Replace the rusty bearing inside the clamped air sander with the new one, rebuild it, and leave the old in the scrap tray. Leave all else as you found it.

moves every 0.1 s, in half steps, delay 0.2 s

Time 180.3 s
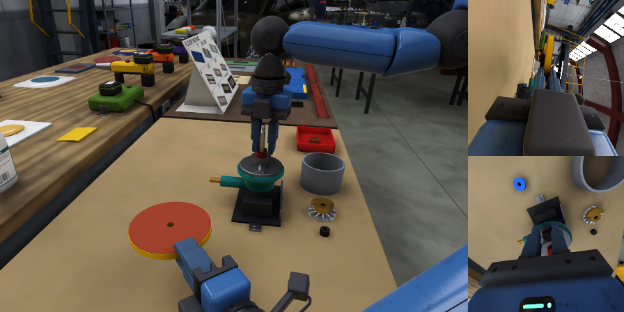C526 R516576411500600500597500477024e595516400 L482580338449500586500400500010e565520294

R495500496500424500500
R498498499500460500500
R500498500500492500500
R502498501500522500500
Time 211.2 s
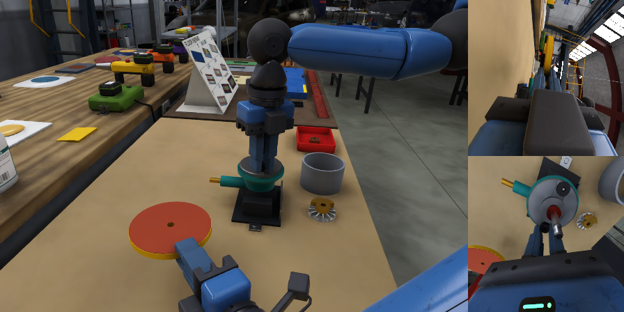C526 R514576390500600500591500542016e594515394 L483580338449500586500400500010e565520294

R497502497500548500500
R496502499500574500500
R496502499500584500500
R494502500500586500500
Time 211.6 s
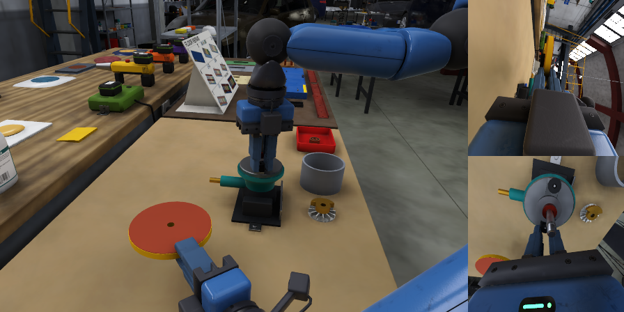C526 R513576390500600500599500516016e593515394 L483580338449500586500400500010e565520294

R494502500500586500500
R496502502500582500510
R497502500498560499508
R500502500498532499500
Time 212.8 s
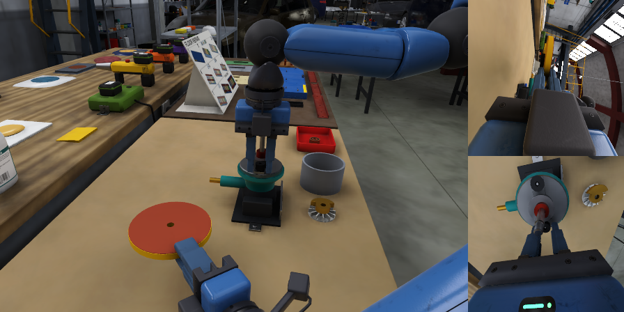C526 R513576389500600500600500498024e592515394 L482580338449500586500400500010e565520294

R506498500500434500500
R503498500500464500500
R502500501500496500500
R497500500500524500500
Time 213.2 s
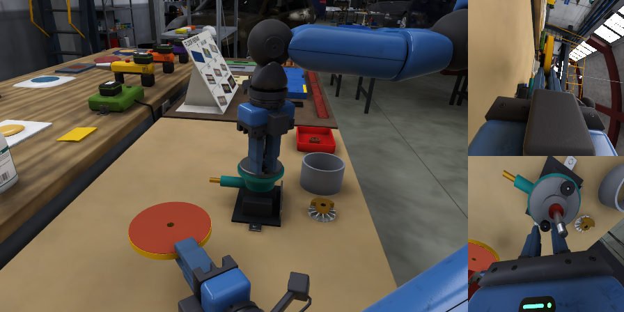C526 R514576389500600500585500553024e594516394 L482580338449500586500400500010e565520294

R493500499500562500500
R491500498499596502500
R490500499500610500494
R490500502500612500500
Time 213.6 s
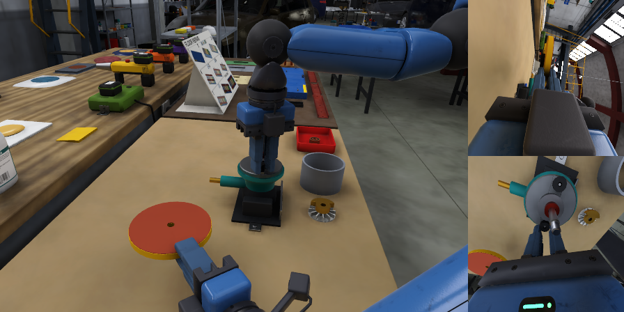C526 R514576389500600500597500525018e593515394 L483580338449500586500400500010e565520294

R492500503500612500500
R493500505500606500510
R496500505500576500506
R500500503500540500500
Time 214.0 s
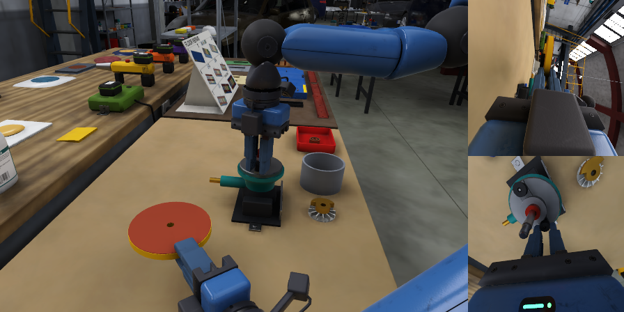C526 R511576389500600500582500443018e591514394 L482580338449500586500400500010e565520294

R502500501500506500500
R503500500500476500500
R504498495500438500500
R508498494500404500500
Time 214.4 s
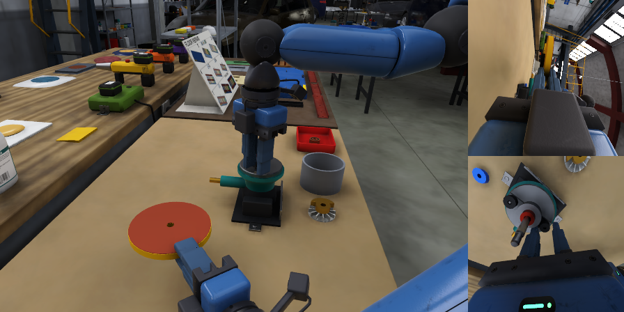C526 R511577390500600500567500426024e591514394 L482580338449500586500400500010e565520294

R508500497500390500500
R510500498500388500500
R510500501500388500500
R512500502500394500488
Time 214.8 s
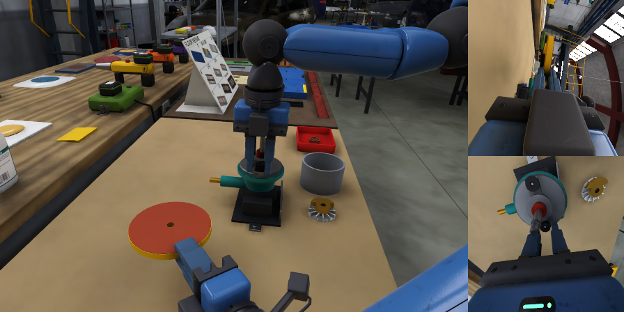C526 R513576389500600500599500489024e592515394 L482580338449500586500400500010e565520294

R507498504500424500500
R502498501500460500500
R500498500500494500500
R497498500499524502500
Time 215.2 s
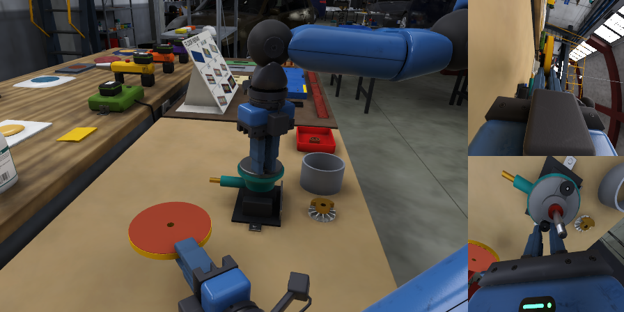C526 R514576389501600500585500553018e594516394 L482580338449500586500400500010e565520294

R494498498500562500500
R491498498502596501500
R490498499502610501500
R490498502500612500500
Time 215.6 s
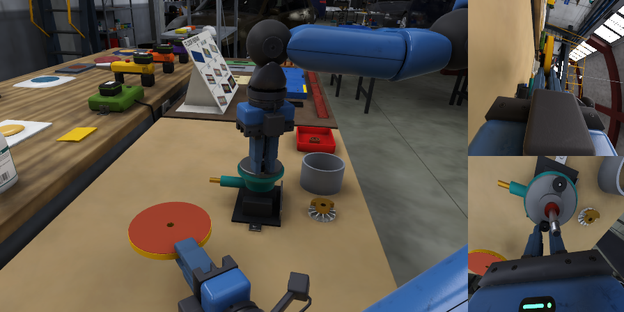C526 R514576389500600500597500524018e593515394 L482580338449500586500400500010e565520294

R492498503500612500500
R493498505500606500510
R496498505500576500506
R499498502500540500500
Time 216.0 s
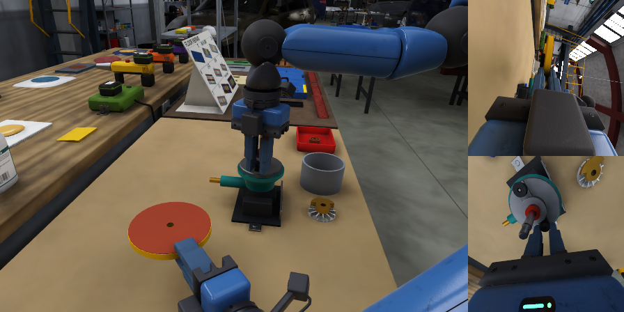C526 R511577389500600500582500443018e591514394 L482580338449500586500400500010e565520294

R502498501500506500500
R503498500500476500500
R505500497500436500500
R508500494500404500500
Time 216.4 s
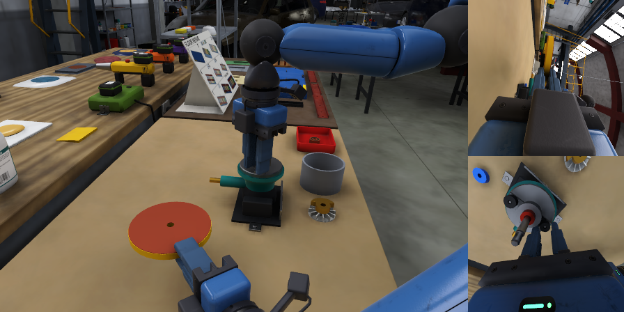C526 R511576390500600500567500426024e591514394 L482580338449500586500400500010e565520294

R510500495500392500500
R510500498500388500500
R510500501500388500500
R512500502500394500488
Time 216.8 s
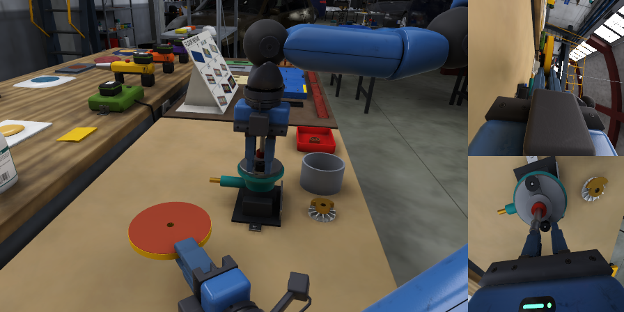C526 R513576389500600500599500489024e592515394 L482580338449500586500400500010e565520294

R507498504500424500500
R503498503500458500500
R500500500500482500500
hold
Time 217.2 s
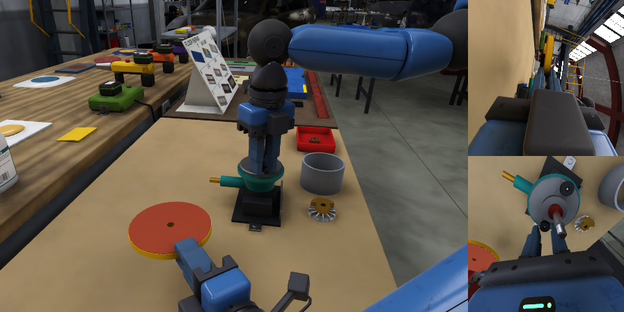C526 R514576389500600500585500553022e594516394 L483580338449500586500400500010e565520294

hold
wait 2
R498500499500512500500
R498500499500530500500
R494500498500564500500
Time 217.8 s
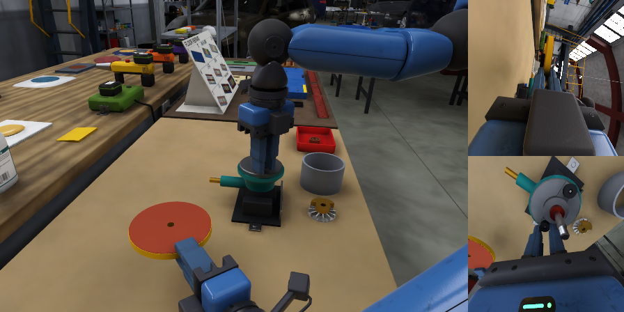C526 R514576390500600500582500557017e594516394 L483580338449500586500400500010e565520294

R493500496500596500500
R491500498500608500500
R492500501500610500500
R492500503500612500500
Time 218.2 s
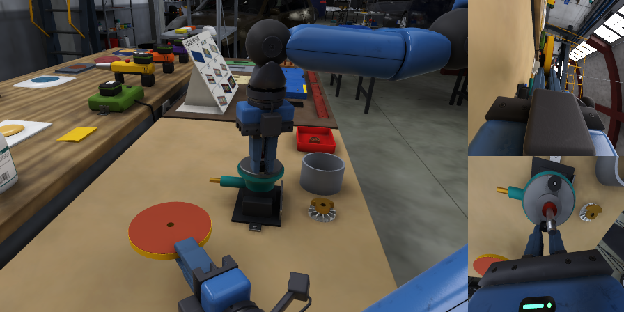C526 R513576389500600500599500513017e593515394 L482580338449500586500400500010e565520294

R492500503500606500510
R495500503500576500507
R499500502500540500500
R500500500500506500500
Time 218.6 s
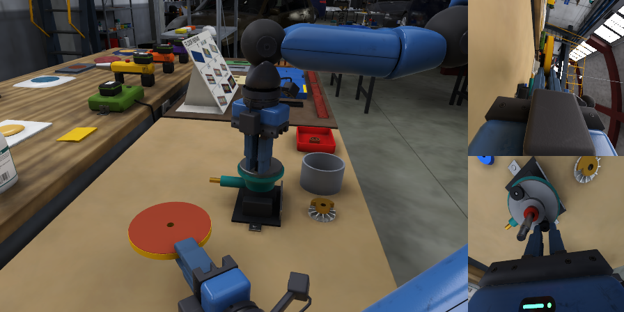C526 R511576390500600500576500435017e591514394 L482580338449500586500400500010e565520294

R501500498500476500500
R504498495500438500500
R508498494500404500500
R511500496500390500500
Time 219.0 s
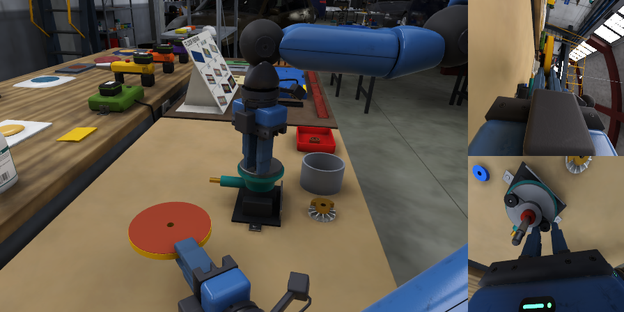C526 R511576390500600500570500429024e591514394 L482580338449500586500400500010e565520294

R511500499499390502500
R510500501499388502500
R509500502500394500488
R506498502502424501500
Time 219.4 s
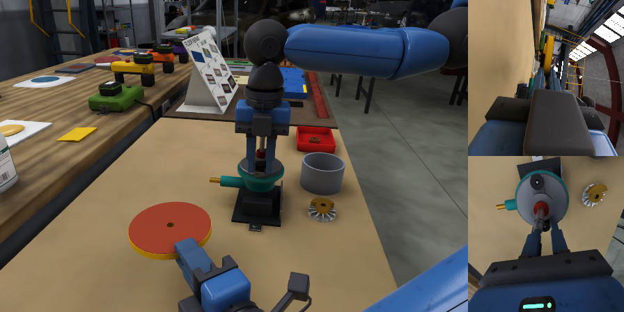C526 R513576389500600500600500500024e593515394 L482580338449500586500400500010e565520294

R503498503502460501500
R500500500500494500500
R498500499500524500500
R494500498500562500500
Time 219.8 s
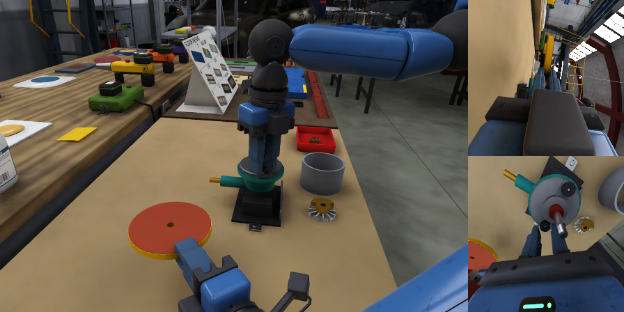C526 R514576389500600500584500555021e594516394 L482580338449500586500400500010e565520294

R491500498500596500500
R490500499500610500500
R492500501500610500500
R492500503500610500500
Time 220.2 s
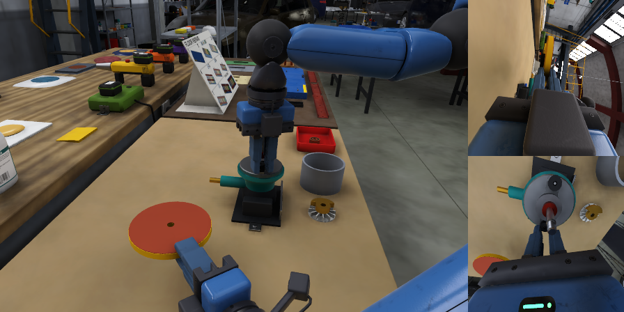C526 R513576389500600500599500514017e593515394 L483580338449500586500400500010e565520294

R493500505500606500510
R495500503500576500507
R499500502500540500500
R500500500499506502500
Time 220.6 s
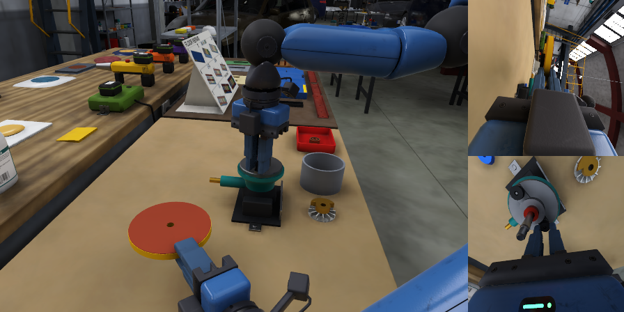C526 R511576390500600500577500436016e591514394 L482580338449500586500400500010e565520294

R501500498500478500500
R505498497500438500500
R507498495500404500500
R508500497500390500500
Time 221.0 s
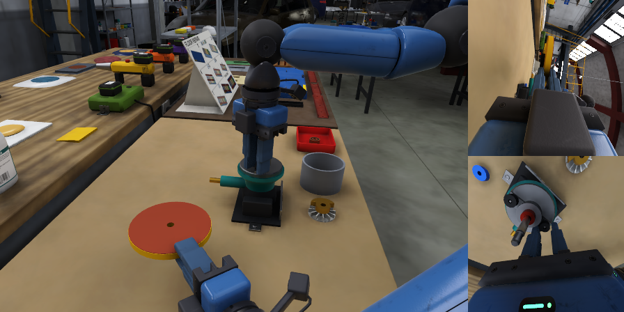C526 R511577390500600500570500429023e591514394 L482580338449500586500400500010e565520294

R510500498500388500500
R511500499500388500500
R512500502500394500488
R507498504500424500500
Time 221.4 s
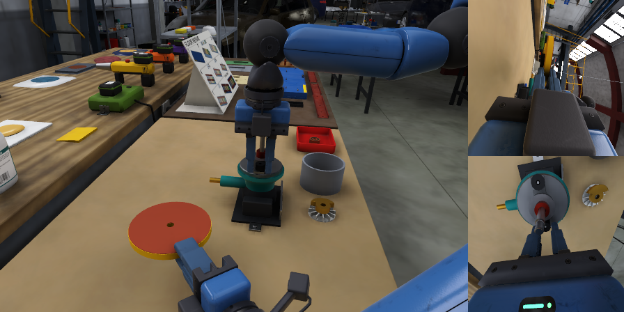C526 R513576389500600500600500500023e592515394 L482580338449500586500400500010e565520294

R503498503500460500500
R500500500500494500500
R498500499500524500500
R494500498500562500500
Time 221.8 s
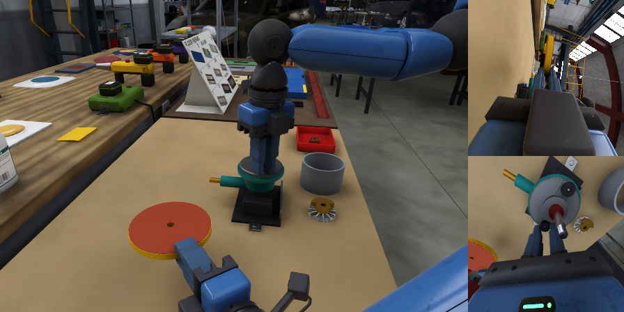C526 R514576389500600500584500555018e594516394 L483580338449500586500400500010e565520294

R491500498500596500500
R490500499500610500500
R490500502500612500500
R492500503500612500500
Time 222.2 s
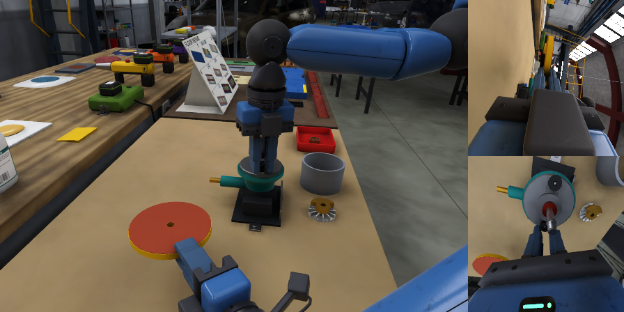C526 R513576389500600500599500514017e593515394 L483580338449500586500400500010e565520294

R493500505500606500510
R496500505500576500506
R499500502500540500500
R500500500500506500500
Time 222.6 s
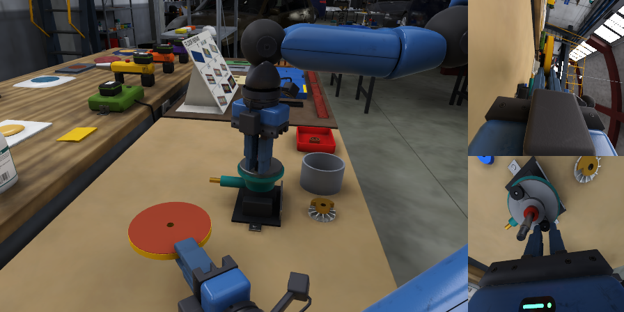C526 R511576390500600500576500435017e591514394 L482580338449500586500400500010e565520294

R501498498500476500500
R505498497500438500500
R507500495502404501500
R508500497502390501500
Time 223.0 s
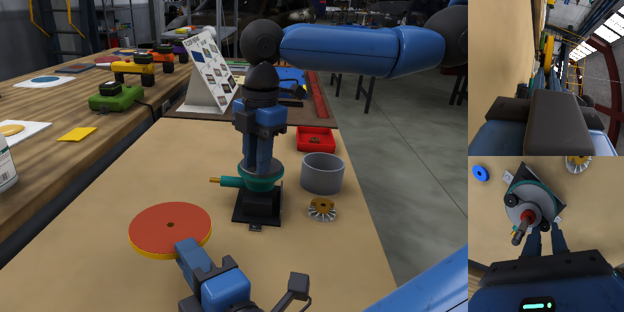C526 R511576390500600500570500429023e591514394 L482580338449500586500400500010e565520294

R510500498500388500500
R511500499500388500500
R512500502500394500489
R507498504500424500500
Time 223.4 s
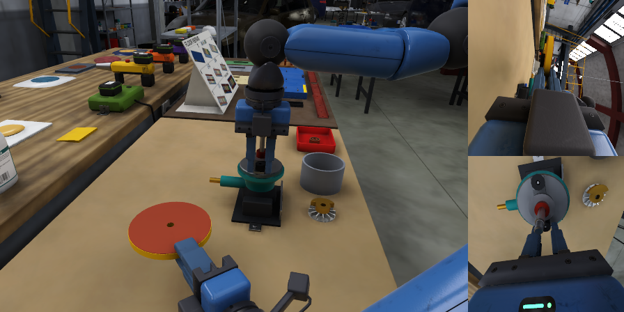C526 R513576389500600500600500500023e593515394 L482580338449500586500400500010e565520294

R503498503500458500500
R500500500500482500500
hold
hold
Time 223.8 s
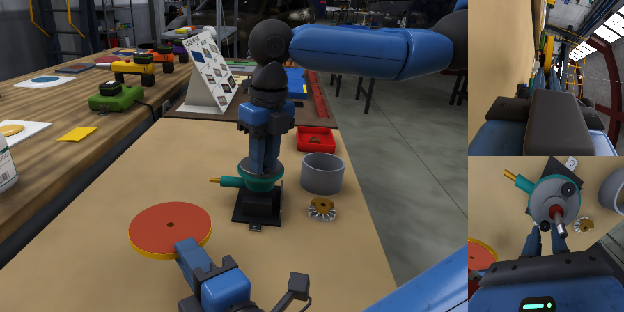C526 R514576389500600500583500555023e594516394 L483580338449500586500400500010e565520294

R500500500
R500500500500500500494
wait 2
R498500499500512500500
R497500497500530500500
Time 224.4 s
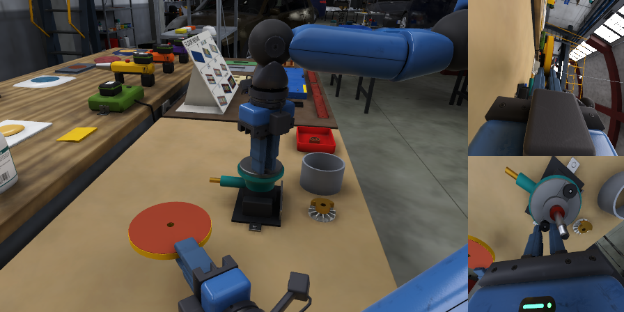C526 R514576390500600500582500557018e594516394 L483580338449500586500400500010e565520294

R494500498500564500500
R491500498500596500500
R490500499500608500500
R492500501500610500500
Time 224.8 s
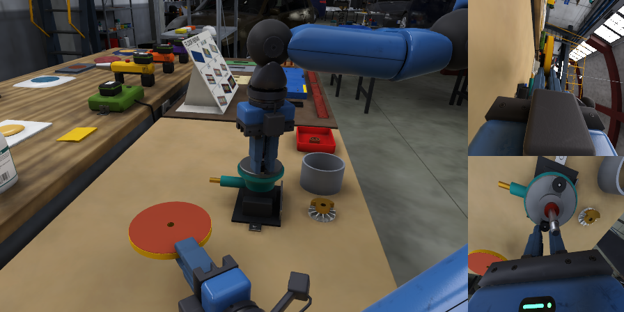C526 R514576389500600500597500524018e594515394 L483580338449500586500400500010e565520294

R492500503500612500500
R493500505500606500510
R495500503500576500506
R499500502500540500500
